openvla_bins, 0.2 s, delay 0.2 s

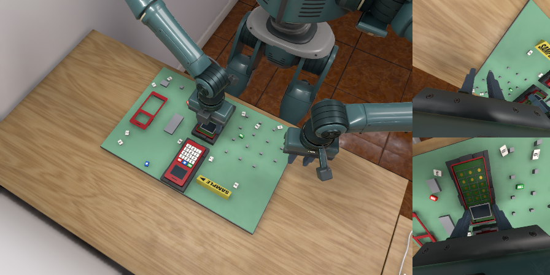R 10 -38 897, -1 44 90, 87 45 -21, 49. L 233 56 781, -1 44 90, -99 -16 7, 27. Base. Camera 838, 1 -44 -90

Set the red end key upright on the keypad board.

122 118 129 128 136 145 57 128 128 128 128 128 128 62 128 128 128
